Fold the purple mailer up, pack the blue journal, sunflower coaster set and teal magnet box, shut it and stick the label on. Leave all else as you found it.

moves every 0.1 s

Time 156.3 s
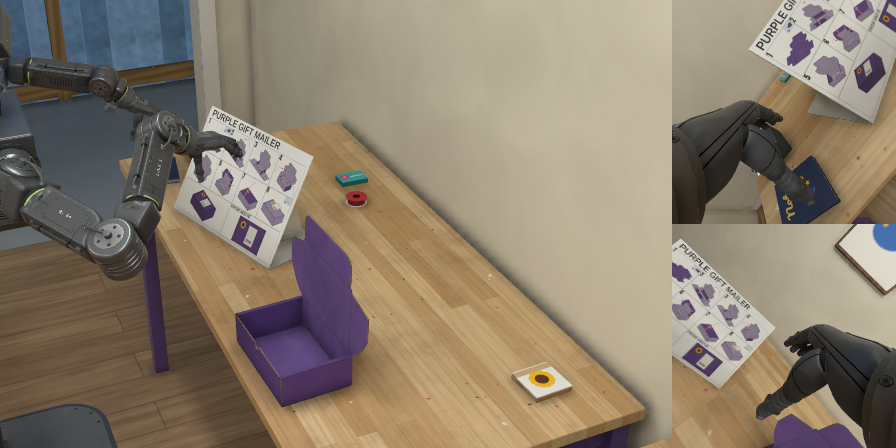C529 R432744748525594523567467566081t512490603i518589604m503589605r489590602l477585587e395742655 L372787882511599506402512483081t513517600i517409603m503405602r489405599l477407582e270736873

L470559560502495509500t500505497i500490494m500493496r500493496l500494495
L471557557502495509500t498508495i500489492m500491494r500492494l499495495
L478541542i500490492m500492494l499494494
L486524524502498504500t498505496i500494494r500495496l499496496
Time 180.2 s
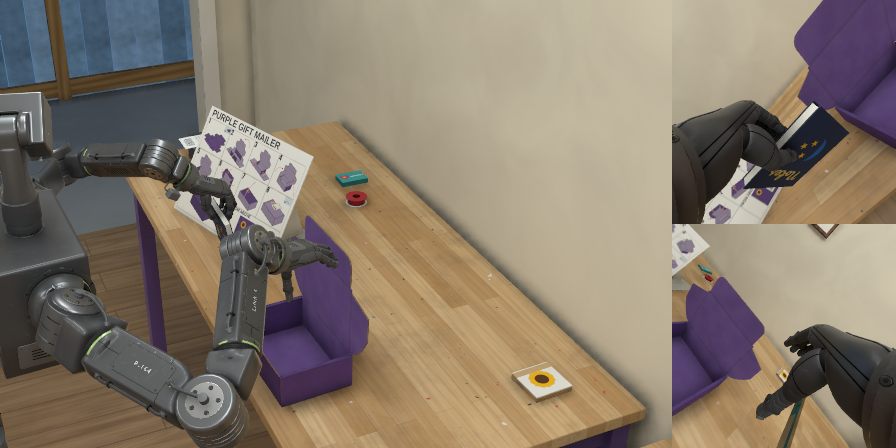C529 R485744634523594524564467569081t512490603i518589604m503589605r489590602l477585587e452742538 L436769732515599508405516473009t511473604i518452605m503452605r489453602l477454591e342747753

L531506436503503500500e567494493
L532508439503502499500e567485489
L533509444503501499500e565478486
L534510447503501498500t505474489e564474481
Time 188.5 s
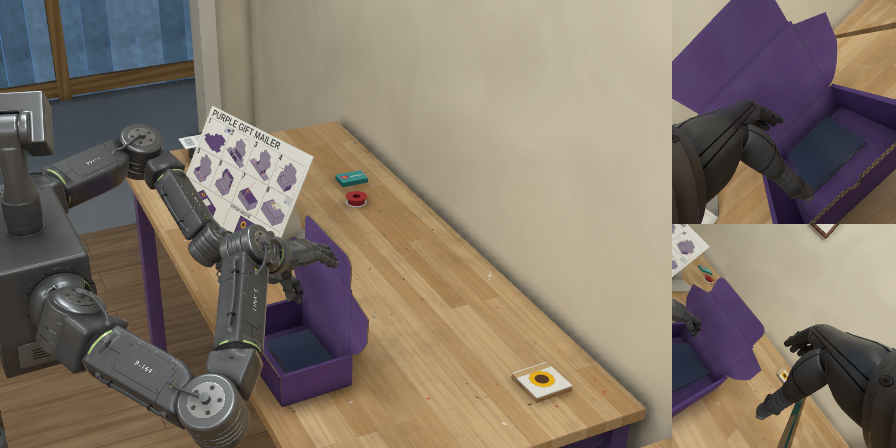C529 R485744634523594524564467569081t512490603i518589604m503589605r489590602l477585587e453741538 L465793687518598497405517475081t512513602i517413605m503406603r489407601l476409584e392731737

L452429528496515496500t500496501i501500500m500501500r500503501e427461542
L456429533498509496500t500491502i500504501m500504501r500504501l500503502e426464533
L459431539500505496500t500498501i500501500m500504502e425470526
L462432546502503495500t500499501m500504502r500503501l500502501e421476521
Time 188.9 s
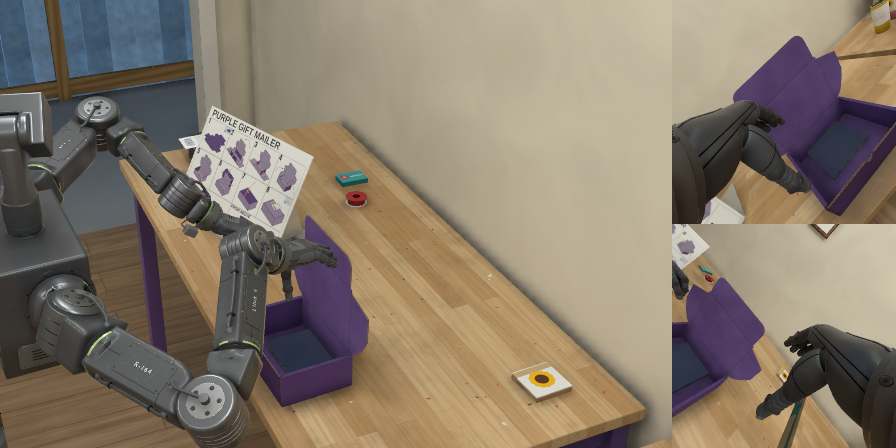C529 R485744634523594524564467569081t512490603i518589604m503589605r489590602l477585587e453742539 L452772697523597493404521485081t512509603i518414605m503409604r489410602l476412586e369719748

L464432553504502494500m500503502
L467433559507501493500t500499501i500500501m500499500r500502500l500501501
L471434565509500491500t501494502i500504502m500501501r500501500
L477443559509500491500t500499500i500501500m500502500
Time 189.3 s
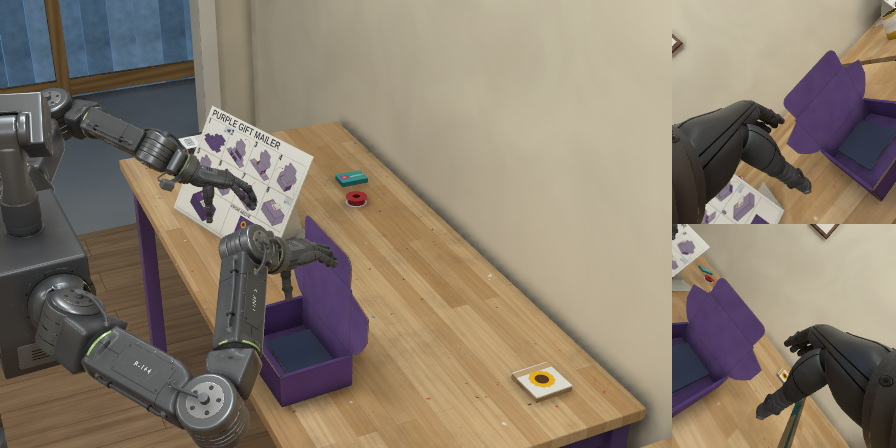C529 R485744634523594524564467569081t512490603i518589604m503589605r489590602l477585587e453742539 L442751715530595500405530488081t513507604i518415605m503411605r490412602l476413586e345716752

L485462542
hold
L497492509t500501500
hold
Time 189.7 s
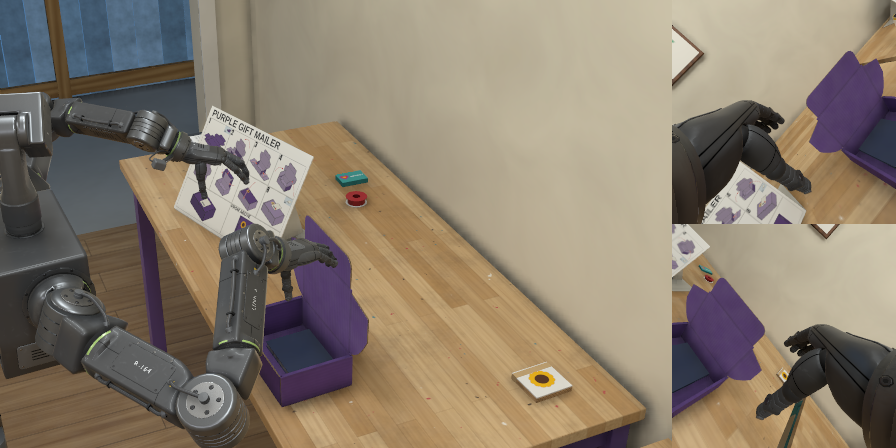C529 R485744634523594524564467569081t512490603i518589604m503589605r489590602l477585587e453742539 L439744723534594503407534489081t512509604i518413605m503413605r490412602l476414587e335718752

hold
hold
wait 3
R499499498
hold
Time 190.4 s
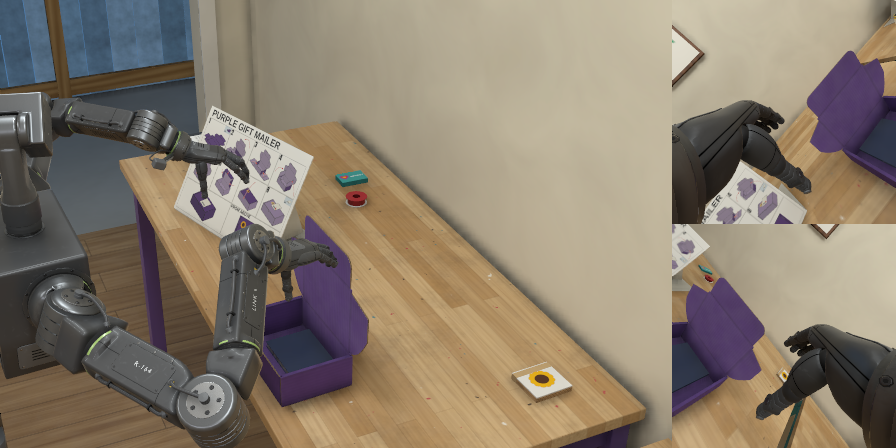C529 R485744634523594524564467569081t512490603i518589604m503589605r489590602l477585587e453742539 L439744723534594504407534489081t512508604i518413605m503413605r490412602l476414587e335718752

hold
R499500499
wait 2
R499498500 L499497499
R499491500e501492501 L499491499e501489499
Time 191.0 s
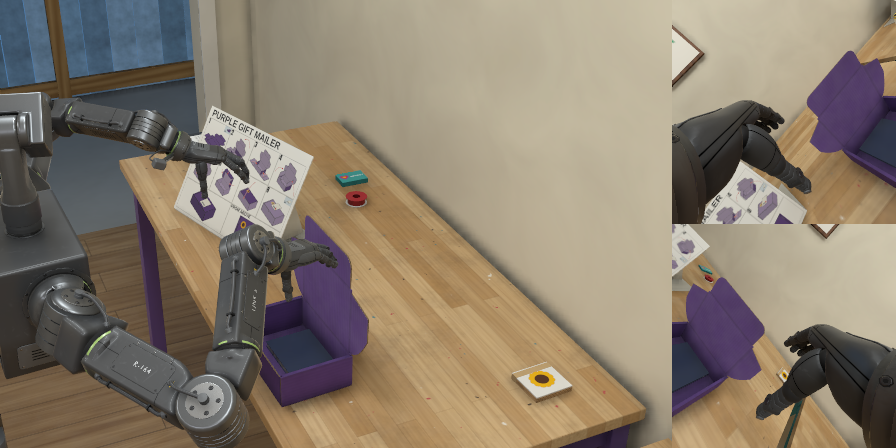C529 R485744634523594524564467569081t512490603i518589604m503589605r489590602l477585587e453742538 L439744723534594504407534489081t512508604i518413605m503413605r490412602l476414587e335718752

R499482500e501484501 L499482499e501481499
R499472499e501476502 L499473500e501474499
R499468499e502473502 L498469499e501471500
R499466499e502470502 L498466500e501469500
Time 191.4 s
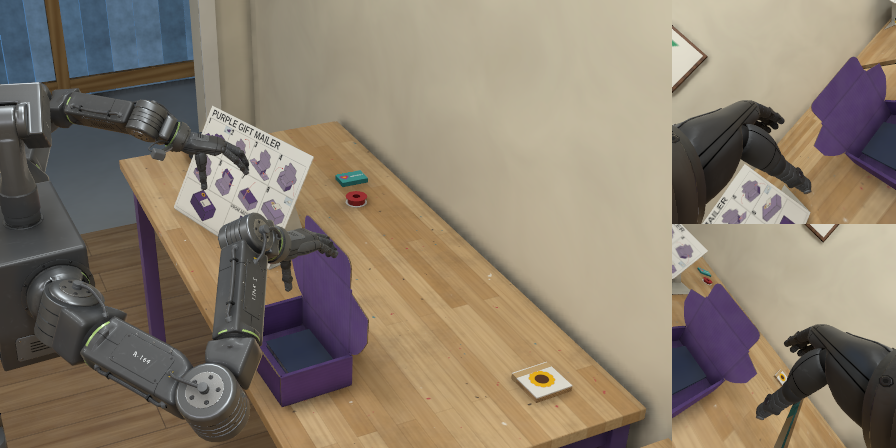C529 R485737634523594524564467569081t512490603i518589604m503589605r489590602l477585587e453736539 L439738723534594504407534489081t512508604i518413605m503413605r490412602l476414587e335712752

R499468499e501469501 L499467500e501468500
R499470499e500470500 L499470500e501469500
R499477499e499473499 L499476499e501472500
Re499482500
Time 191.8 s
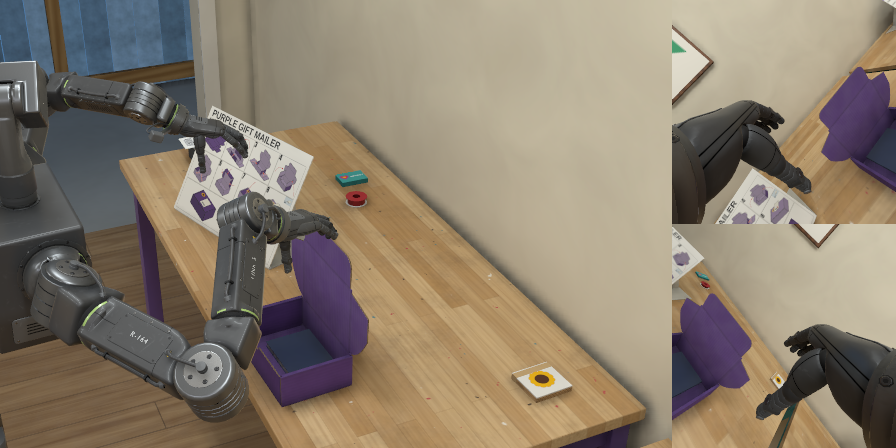C529 R485728634523594524564467569081t512490603i518589604m503589605r489590602l477585587e453727539 L439728723534594504407534489081t512508604i518413605m503413605r490412602l476414587e335703752

R499493500
hold
hold
hold
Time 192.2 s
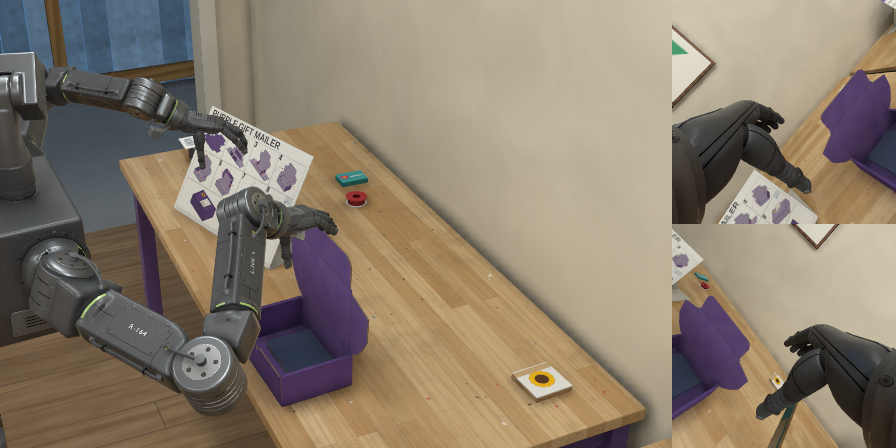C529 R485727634523594524564467569081t512490603i518589604m503589605r489590602l477585587e453725539 L439727723534594504407534489081t512508604i518413605m503413605r490412602l476414587e334700752

R499499499
hold
hold
B500503498
B499508495
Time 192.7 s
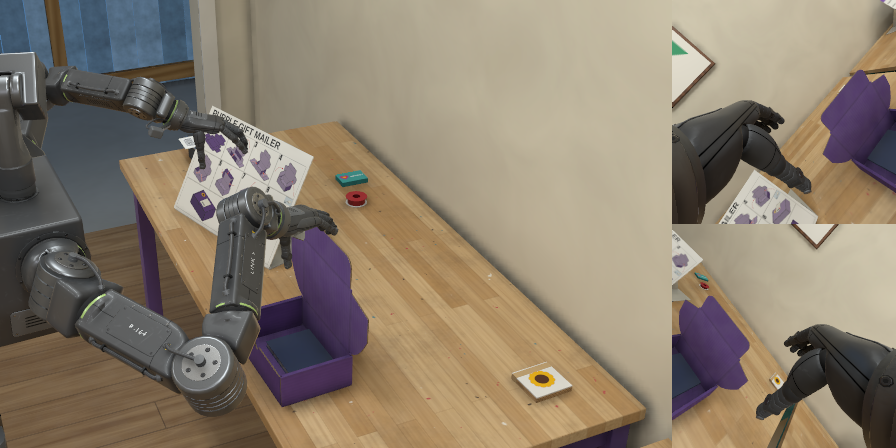C529 R485727633523594524564467569081t512490603i518589604m503589605r489590602l477585587e452725539 L439727723534594504407534489081t512508604i518413605m503413605r490412602l476414587e334700752

B499514491
B498519488
B498524485
B498529482
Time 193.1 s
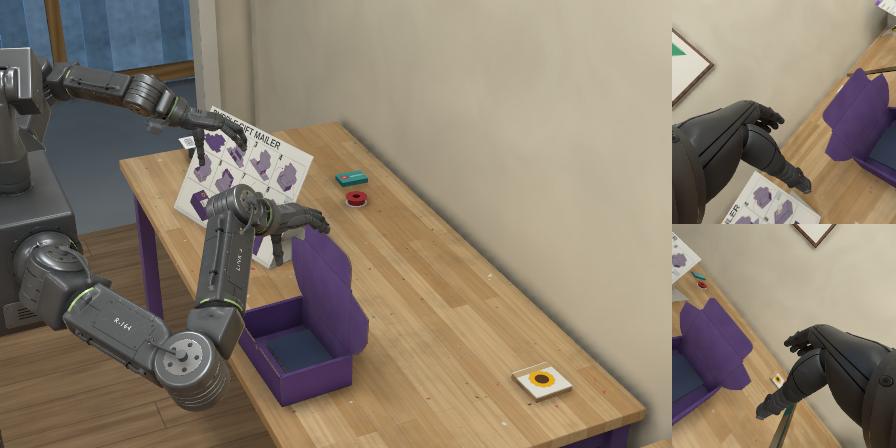C529 R481726636524594523567467567081t512490603i518589604m503589605r489590602l477585587e446725542 L438727727534594502406534493081t512508604i518413605m503413605r490412602l476414587e335700759

B498533478
L499500501 B497538475
B497542472
B497547470
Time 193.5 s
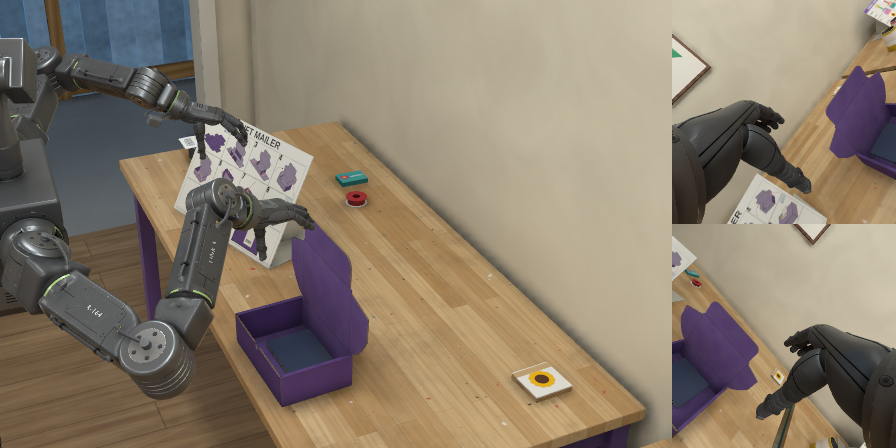C529 R473727640526594521572467561081t512490603i518589604m503589605r489590602l477585587e432725549 L438727734534594500406534500081t512508604i518413605m503413605r490412602l476414587e337700773

B497551468
B497555465
B496558462
B496561460
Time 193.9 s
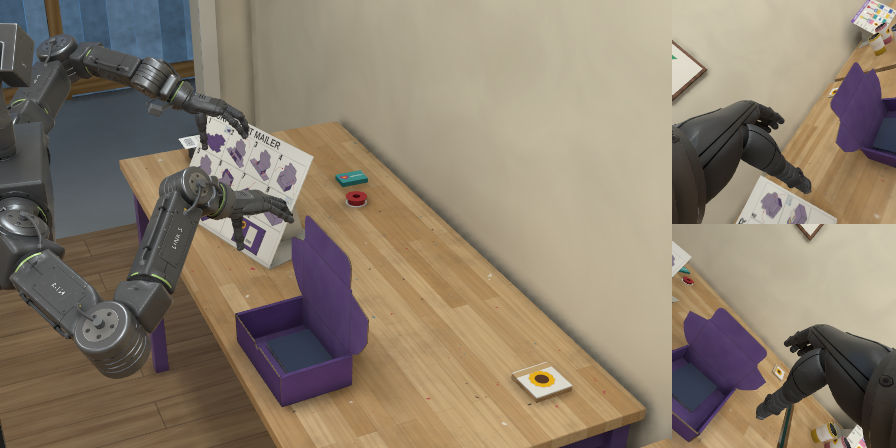C529 R463727648528594518578467554081t512490603i518589604m503589605r489590602l477585587e413725561 L438727745534594496407534510081t512508604i518413605m503413605r490412602l476414587e341700794

B496564459
B497566458
B496568456
B496570455
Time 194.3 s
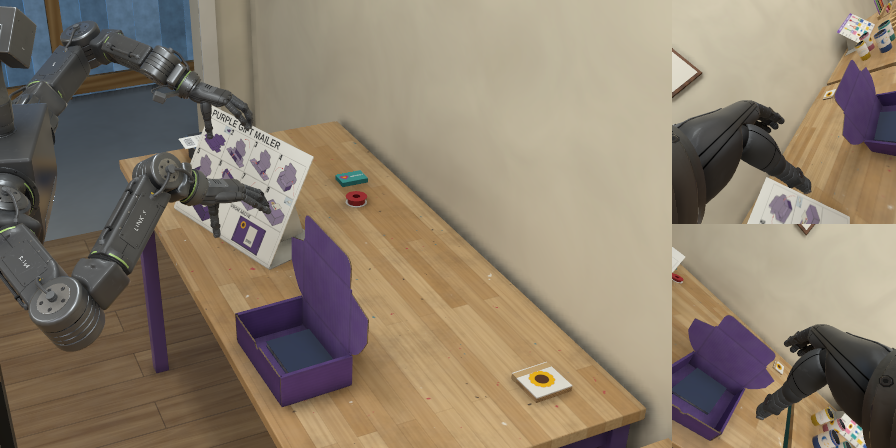C529 R452727658530594514584467543081t512490603i518589604m503589605r489590602l477585587e392725578 L439727758533594492409534521081t512508604i518413605m503413605r490412602l476414587e349700818

B496572454
B497573453
B497573452
B497573453
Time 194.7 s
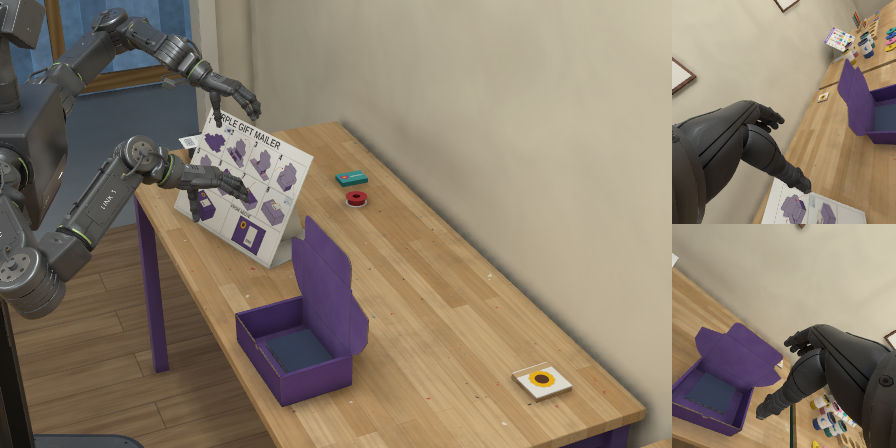C529 R442726671532594510589467532081t512490603i518589604m503589605r489590602l477585587e371725599 L443727772532594487412534534081t512508604i518413605m503413605r490412602l476414587e362700843

B496574453
B496573453
B496572453
B496571454
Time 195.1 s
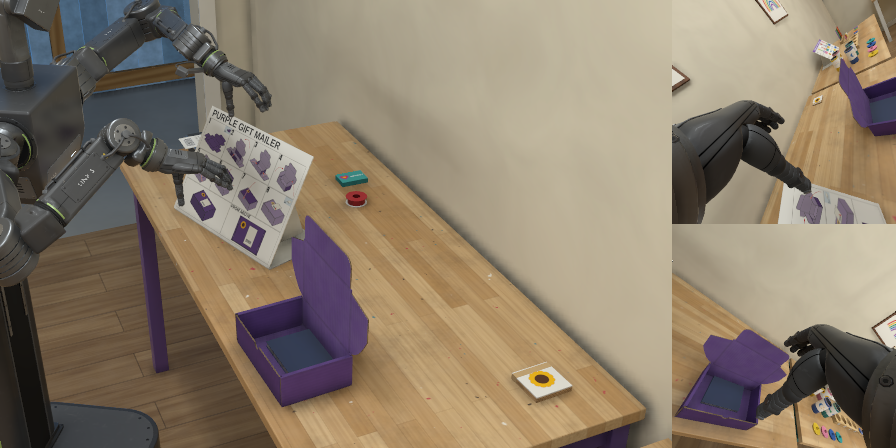C529 R433726686533594506592467519081t512490603i518589604m503589605r489590602l477585587e353725624 L448727785530594483418534545081t512508604i518413605m503413605r490412602l476414587e378700867

B496569456
B497567457
B497565458
B496563460
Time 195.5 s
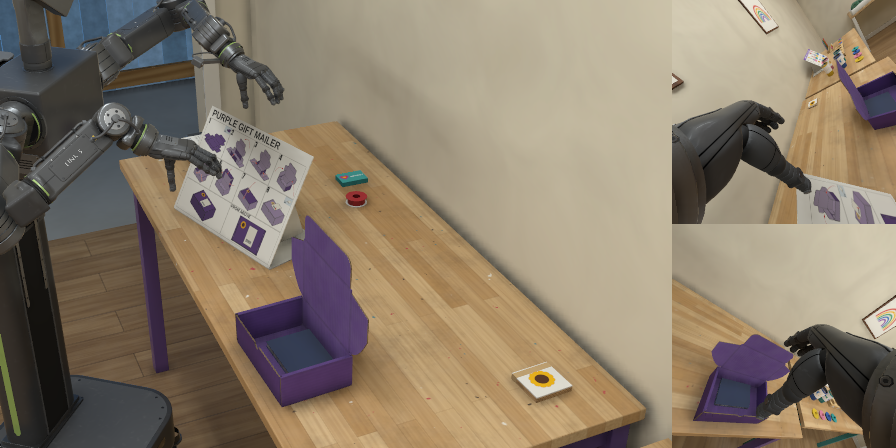C529 R427726700533594502594467507081t512490603i518589604m503589605r489590602l477585587e340725649 L454727796527594480424534555081t512508604i518413605m503413605r490412602l476414587e395700886

B496559462
B497556464
B497552466
B497548469
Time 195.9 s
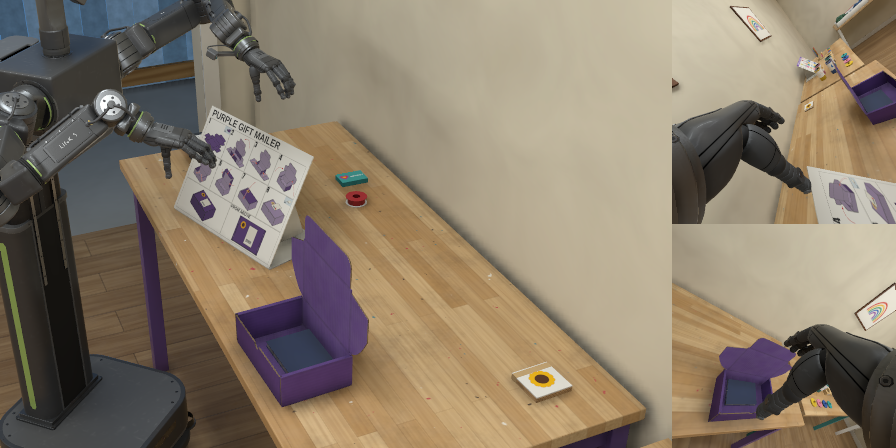C529 R424726712533594498594467498081t512490603i518589604m503589605r489590602l477585587e331725671 L461727805525594477430534563081t512508604i518413605m503413605r490412602l476414587e411700901

B497544471
B497540474
B497536477
B498531481
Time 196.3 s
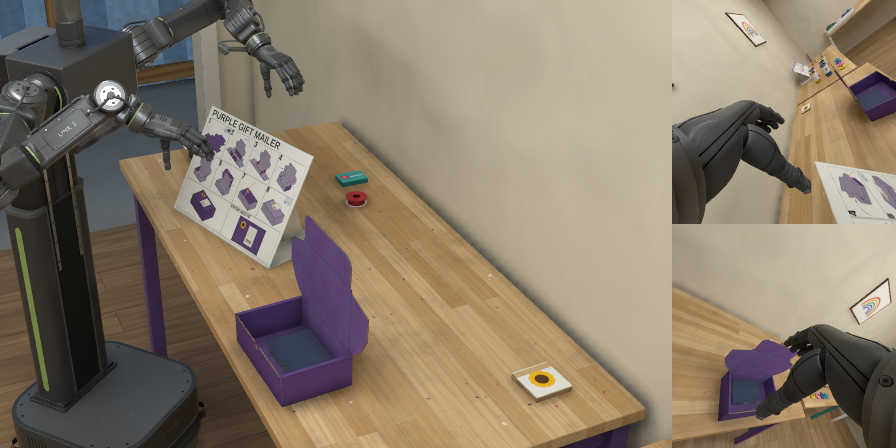C529 R422726720533594496594467491081t512490603i518589604m503589605r489590602l477585587e326725687 L465727811523594475435534568081t512508604i518413605m503413605r490412602l476414587e424700911

B498526484
B498520487
B499515489
B499510493
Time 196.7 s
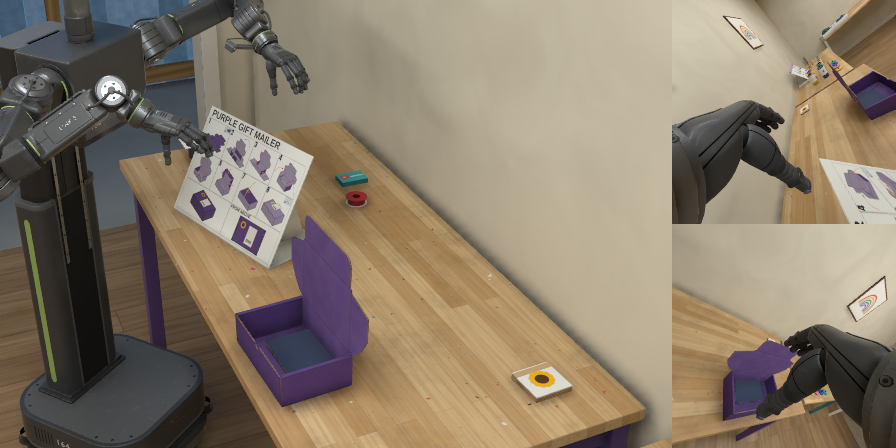C529 R421726724533594494593467487081t512490603i518589604m503589605r489590602l477585587e324725696 L468727813522594474438534570081t512508604i518413605m503413605r490412602l476414587e431700915

B500505497
hold
hold
L507516518503502500500
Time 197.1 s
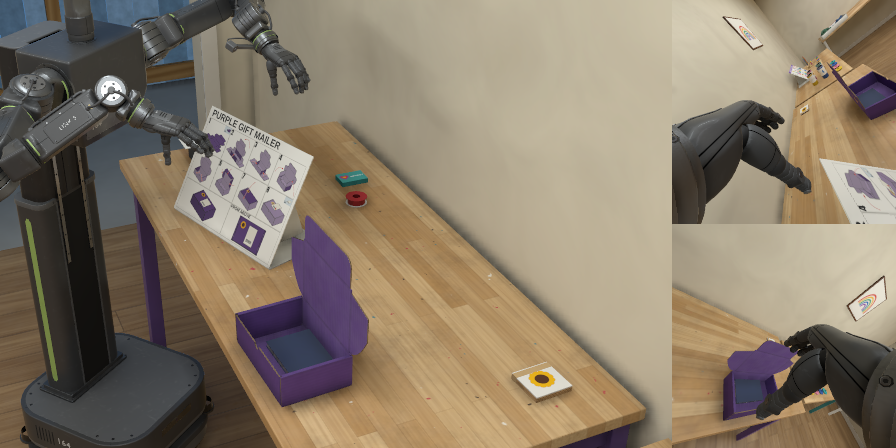C529 R421727724533594494593467487081t512490603i518589604m503589605r489590602l477585587e324725697 L468727813522594474438534570081t512508604i518413605m503413605r490412602l476414587e432700916

L516534538505504499500
L523549555507505499500
L527555563508506499500
L527557565509506499500
